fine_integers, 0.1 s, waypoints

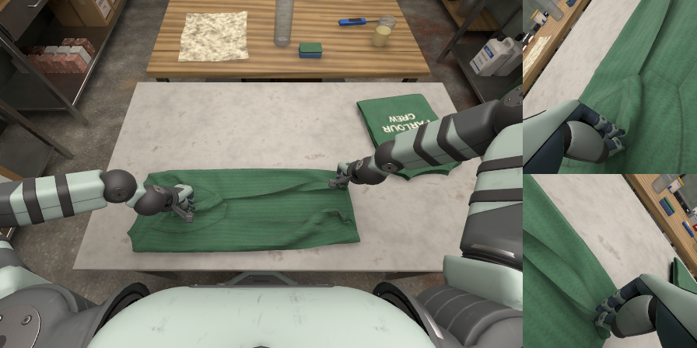R 450 -254 26, -21 0 -98, 98 0 -21, 0, tips 12 32 105, 18 42 105, 3 40 106, -10 38 102. L 366 219 32, -22 0 -97, -95 21 22, 0, tips 13 -32 105, 18 -43 106, 3 -39 105, -10 -39 103. Base. Head 0 62. Camera 119 0 721, 47 0 -88, 0 -100 0
45007,-25354,2609,-21098,-21049,2270,0,1205,3162,10470,1791,4204,10548,276,4008,10605,-1035,3817,10203,36649,21851,3165,18647,-22990,-2111,0,1316,-3208,10458,1843,-4319,10586,294,-3928,10503,-1042,-3853,10257,0,0,0,-16,10824

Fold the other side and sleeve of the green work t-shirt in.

44975,-25376,2580,-21094,-21048,2275,0,1305,3462,10170,1791,4804,10448,276,5208,10605,-1135,5417,10303,36630,21863,3144,18644,-22989,-2114,0,1316,-3208,10258,1743,-5019,10586,294,-5128,10603,-1242,-5953,10457,-75,-1,-2,-16,10798
